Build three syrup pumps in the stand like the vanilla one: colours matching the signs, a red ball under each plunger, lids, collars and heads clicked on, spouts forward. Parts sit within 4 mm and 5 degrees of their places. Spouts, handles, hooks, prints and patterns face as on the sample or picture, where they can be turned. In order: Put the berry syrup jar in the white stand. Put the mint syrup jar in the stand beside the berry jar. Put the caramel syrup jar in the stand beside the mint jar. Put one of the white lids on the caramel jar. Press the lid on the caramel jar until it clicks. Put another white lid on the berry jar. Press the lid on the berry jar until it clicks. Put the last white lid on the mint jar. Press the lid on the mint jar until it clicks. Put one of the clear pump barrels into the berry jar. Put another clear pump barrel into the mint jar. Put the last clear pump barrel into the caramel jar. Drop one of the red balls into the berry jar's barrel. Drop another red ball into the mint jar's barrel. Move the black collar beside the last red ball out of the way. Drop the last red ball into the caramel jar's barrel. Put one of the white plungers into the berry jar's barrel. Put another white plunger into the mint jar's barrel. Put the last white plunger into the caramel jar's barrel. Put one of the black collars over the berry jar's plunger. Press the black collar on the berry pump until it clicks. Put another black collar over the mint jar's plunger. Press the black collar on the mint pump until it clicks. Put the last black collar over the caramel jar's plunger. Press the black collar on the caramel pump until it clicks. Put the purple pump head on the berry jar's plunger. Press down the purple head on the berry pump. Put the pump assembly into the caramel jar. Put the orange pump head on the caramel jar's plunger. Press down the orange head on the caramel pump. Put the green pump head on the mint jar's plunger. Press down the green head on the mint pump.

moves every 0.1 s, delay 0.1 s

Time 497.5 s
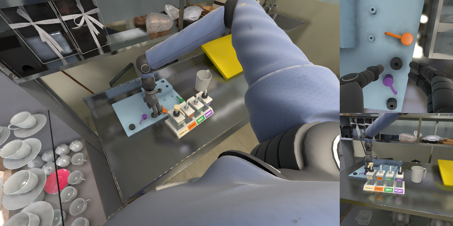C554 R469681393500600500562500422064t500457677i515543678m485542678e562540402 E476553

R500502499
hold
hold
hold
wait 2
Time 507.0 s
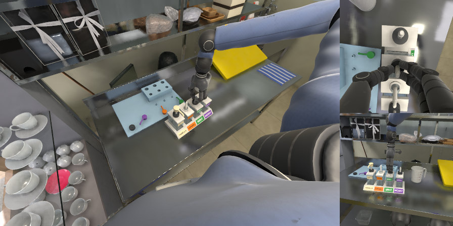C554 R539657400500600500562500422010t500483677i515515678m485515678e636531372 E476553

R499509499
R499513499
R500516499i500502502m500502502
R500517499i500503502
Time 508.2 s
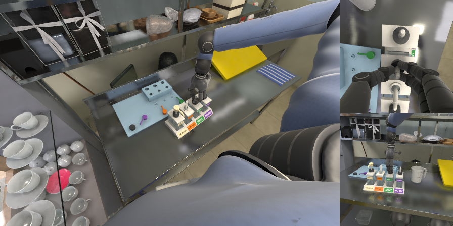C554 R539658402500600500562500422000t500487674i515510674m485509674e635531374 E476553

R501481497t500473503i500525505m500525505
R500461496t500468503i500528504m500535504e507486491
R496451495t500480501i500522501m500523501
R491454494t500491500i500512500m500512500
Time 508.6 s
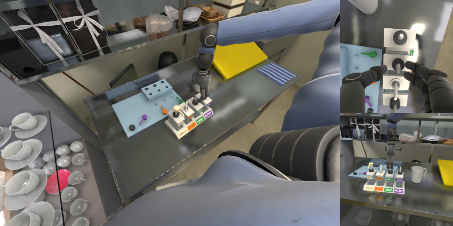C554 R539648400499600500562500422051t500461677i515534678m485536678e637529370 E476553

R481463492i500505500m500503500
R470470491
R458479488e469480519
R450486485e458481524
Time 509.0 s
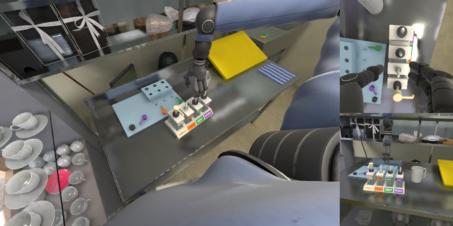C554 R530634398500600501562501422063t500457676i515542678m485543678e633522372 E476553

R445491482e453484526
R443496481e451489526
R444499481e450492524
R444501482e448493522
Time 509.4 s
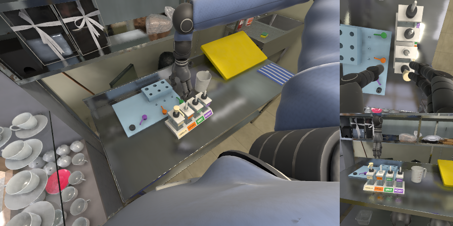C554 R508632390501600500562500422063t500457676i515542678m485542678e613514383 E476553

R444502482
R444502482
R443501482
R443502482e443499514
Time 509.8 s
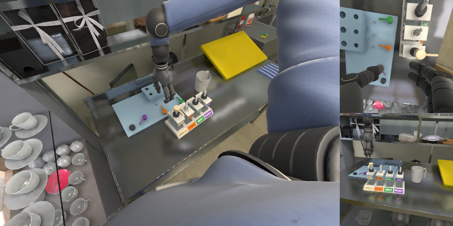C554 R486633383501600500562500422063t500457676i515542678m485542678e589510391 E476553

R444502483e443499511
R445503482e445502509
R448507483e449508508
R452511484e451510506
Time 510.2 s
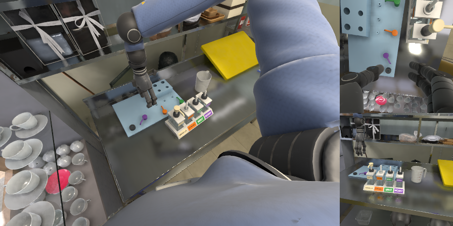C554 R463635376501600500562500422063t500457676i515542678m485542678e564509396 E476553

R457517486e455514505
R461523488e458518504
R466529489
R470535490
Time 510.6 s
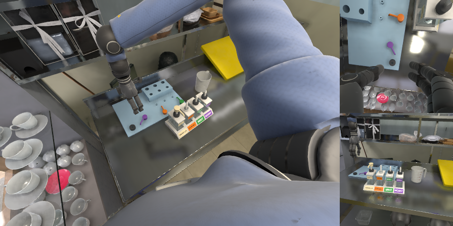C554 R446643371501600500562500422063t500457676i515542678m485542678e543514398 E476553

R475542491
R480547493
R486552495e479538503
R491554496e483536502
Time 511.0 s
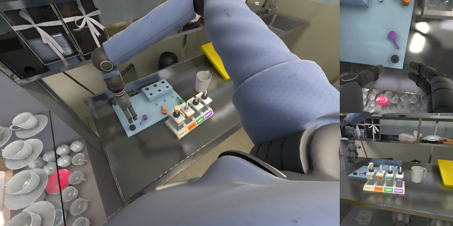C554 R436661368501600500562499422063t500457676i515542678m485542678e529527400 E476553

R495550497
R498542498
R499529499
R500517498
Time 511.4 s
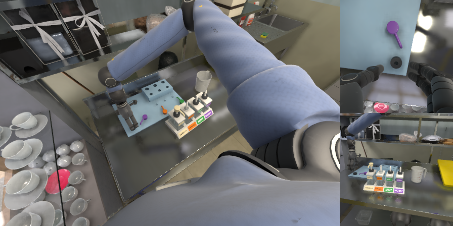C554 R434681367500600500562500422063t500457676i515542678m485542678e523540400 E476553

R500507499
hold
hold
hold
hold
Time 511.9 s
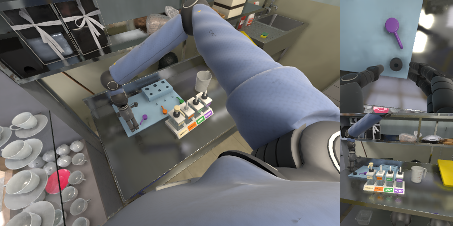C554 R434684368500600500562500422063t500457676i515542678m485542678e522544400 E476553

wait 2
R499504499t500505500i500495500m500495500
R498510499
R498516499t500505500i500495500m500495500
R499517499t500505500i500495500m500495500
R500513499t500505500i500495500m500495500
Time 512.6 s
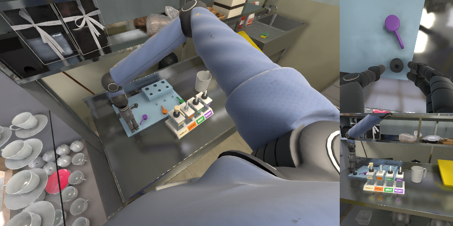C554 R433688368500600500562500422055t500461676i515538678m485538678e521547400 E476553

R500508499t500505500i500495500m500495500
R500505499t500505500i500495500m500495500
R499503498t500505500i500495500m500495500
R499501498t500505500i500495500m500495500
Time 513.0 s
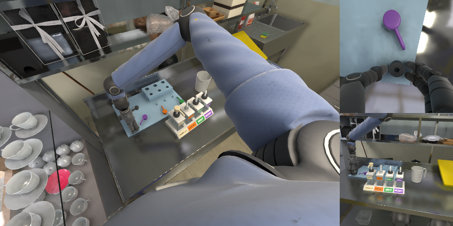C554 R434693368500600500562500422043t500467676i515532678m485533678e521551400 E476553

Rt500505500i500495500m500495500
Rt500505500i500495500m500495500
Rt500499500i500499500m500495500
Rt500501499i500498499m500498499
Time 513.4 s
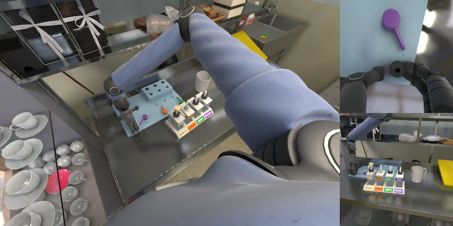C554 R433693368500600500562500422036t500472677i515529679m485529679e520551400 E476553

Rt500504499i500496499m500496499
Rt500508498i500494499m500494499
R499497499t500509498i500494499m500493499
R499493499i500493498m500493498
R500482499
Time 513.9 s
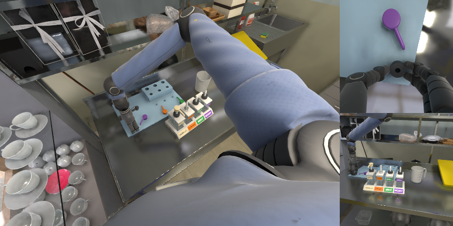C554 R433693368500600500562500422034t500473676i515528678m485529678e521551400 E476553

R501469499e504478500
R503455499e507466500
R504446499
R508442500
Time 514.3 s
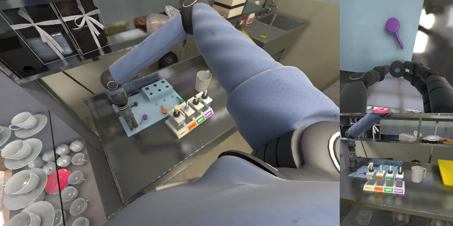C554 R434682368500600500562500422033t500472677i515528678m485528678e523542400 E476553

R512444501
R517447503
R521451503e528466497
R525456504
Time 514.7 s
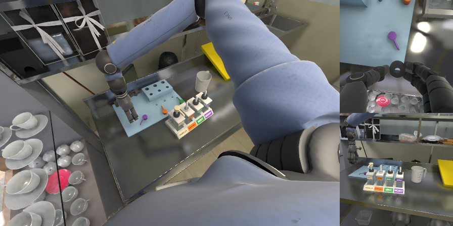C554 R439659369499600501562501422033t500472677i515528678m485528678e532527400 E476553

R529460505
R535467506
R539473507
R543480507e548487495
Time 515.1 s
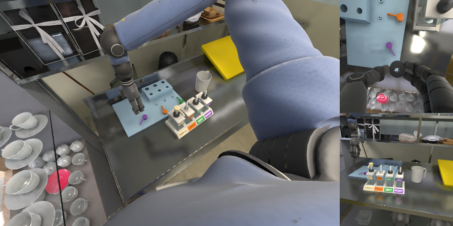C554 R451643372499600501562501422033t500472677i515528678m485528678e548515399 E476553

R546484508e552491494
R551488509e556495492
R554491510e560499490
R555491510e562500487
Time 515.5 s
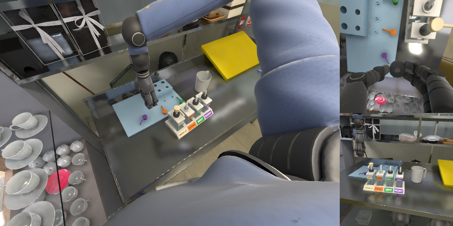C554 R471636376499600500562501422033t500472677i515528678m485528678e570511396 E476553

R556491510e562503484
R556491510e562504481
R555491510e561505478
R555494510e560508476
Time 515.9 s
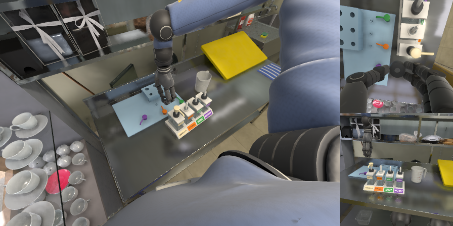C554 R491634380499600500562501422033t500472677i515528678m485528678e596511390 E476553

R554497510e558510474
R548503509
R540509507
R527517504
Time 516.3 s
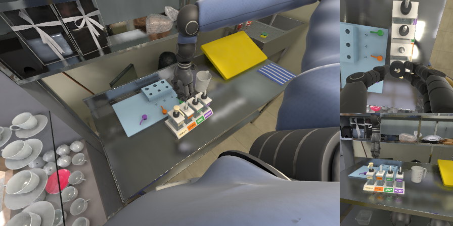C554 R516632386499600500562501422033t500472677i515528678m485528678e619515380 E476553

R515522502
R505520500
R500513499
R499506498
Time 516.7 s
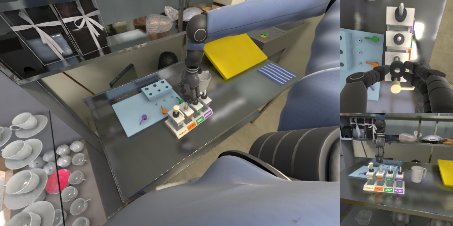C554 R524640387500600500562500422033t500472677i515528678m485528678e625521377 E476553

R499501498
hold
hold
R499499499
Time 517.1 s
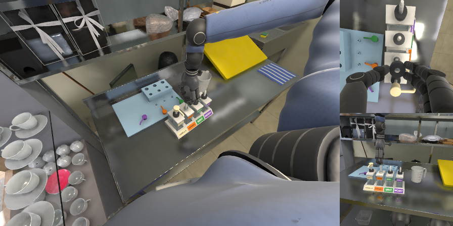C554 R524642387500600500562500422033t500472677i515528678m485528678e625522378 E476553

hold
hold
hold
R499502499
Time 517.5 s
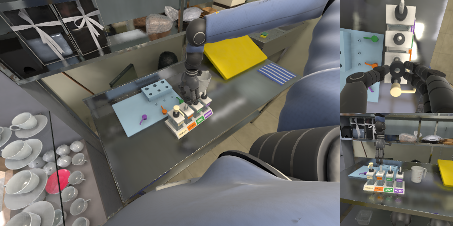C554 R524642387500600500562500422033t500472677i515528678m485528678e625522378 E476553

R499507499e499502501
R499510499
R499511499
R499512499
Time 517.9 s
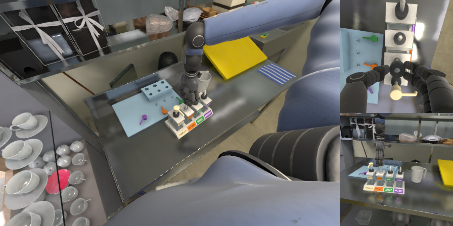C554 R523646388500600500562500422033t500472677i515528678m485528678e624523379 E476553

R499512499
R500515499
R500518499
R500521499
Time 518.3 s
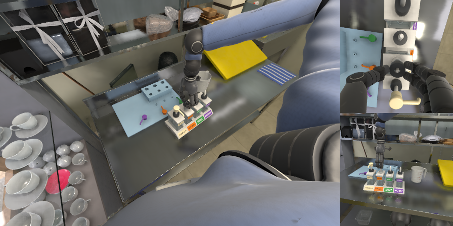C554 R523653388500600500562500422033t500472677i515528678m485528678e623526380 E476553

R499521498
R499516498e498507502
R499509498t500509497i500494499m500495499e499504501
R499503499
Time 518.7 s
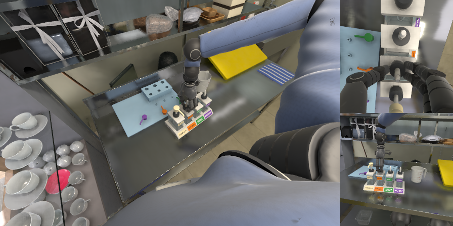C554 R523661388500600500562500422033t500472677i515528678m485528678e621530382 E476553

hold
hold
R500499499t500506498i500495499m500496499
R500498499t500502500i500498500m500498500
Rt500499500i500501500m500501500
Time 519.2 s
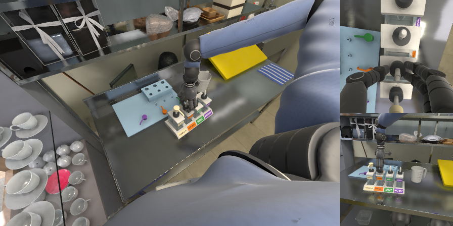C554 R523661388500600500562500422033t500473676i515528678m485528678e621530382 E476553

R499496498t500498500i500502500m500502500
R499491498t500497500i500503500m500503500
R499485498t500496500i500504500m500504500
R499484498t500496500
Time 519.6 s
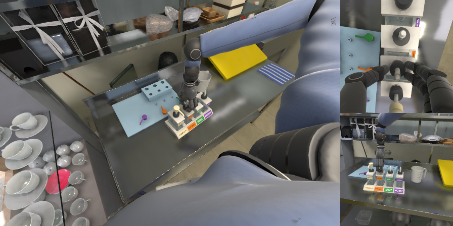C554 R523659388500600500562500422039t500470677i515531678m485531678e622530381 E476553

R499486498t500497500m500502500
R499491498t500498500
R499495499
Rt500499500
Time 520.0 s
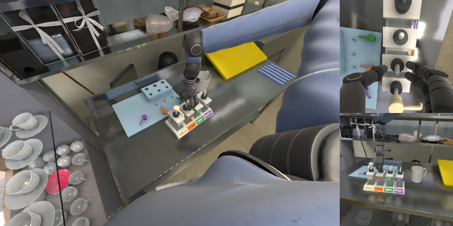C554 R523655388500600500562500422045t500466677i515533678m485533678e623528381 E476553

hold
Rt500504500i500495500m500495500
R499500498t500512500i500487500m500488500
Rt500512500m500488500
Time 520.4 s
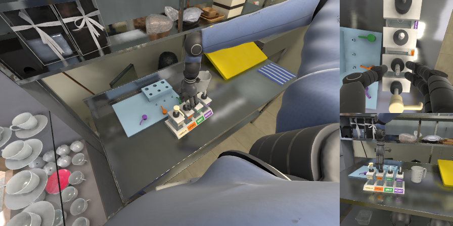C554 R523655388500600500562500422041t500468677i515531678m485531678e623528380 E476553

R499500499t500512500i500487500m500487500
R500500499t500503499i500497499m500497499
R500501498t500511496i500491497m500491497
Rt500502499i500498499m500498499
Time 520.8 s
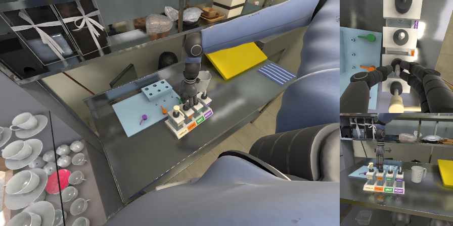C554 R523655388500600500562500422017t500480676i515519678m485519678e623528381 E476553

R499500499t500509497i500492498m500492498
R499500499t500514494i500488496m500488496
R499501499t500498501i500501501m500501501
Rt500502500i500498500m500499500
